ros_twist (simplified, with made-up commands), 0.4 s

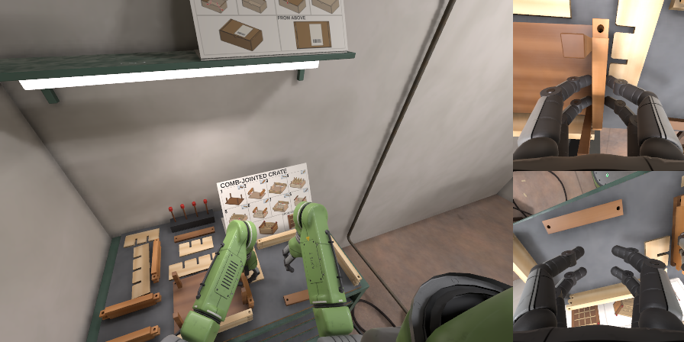R 431 -289 122, 0 0 -100, 28 96 0, 39, tips 18 -28 147, 18 28 147, -18 28 147, -18 -28 147. L 476 -96 65, 1 1 -100, 3 -100 -1, 16, tips 18 16 146, 18 -16 146, -18 -16 146, -18 16 146. Base. Head -18 37. Camera 115 -29 821, 76 -25 -60, -31 -95 0

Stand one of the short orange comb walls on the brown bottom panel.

right_twist: {linear: {x: 0.000, y: 0.000, z: 0.000}, angular: {x: 0.00, y: 0.00, z: 0.00}}
right_gripper: {position: 0.040}
right_thumb: {thumb_x: 0.000, thumb_y: 0.000, thumb_z: 0.000}
right_index: {index_x: 0.000, index_y: 0.000, index_z: 0.000}
right_middle: {middle_x: 0.000, middle_y: 0.000, middle_z: 0.000}
right_ring: {ring_x: 0.000, ring_y: 0.000, ring_z: 0.000}
left_twist: {linear: {x: 0.000, y: 0.000, z: 0.000}, angular: {x: 0.00, y: 0.00, z: 0.00}}
left_gripper: {position: 0.024}
left_thumb: {thumb_x: 0.000, thumb_y: 0.014, thumb_z: 0.001}
left_index: {index_x: 0.000, index_y: -0.011, index_z: 0.001}
left_middle: {middle_x: 0.000, middle_y: -0.011, middle_z: 0.001}
left_ring: {ring_x: 0.000, ring_y: 0.011, ring_z: 0.001}
cmd_vel: {linear: {x: 0.000, y: 0.000}, angular: {z: 0.000}}
head: {pan: 0.00, tilt: 0.00}
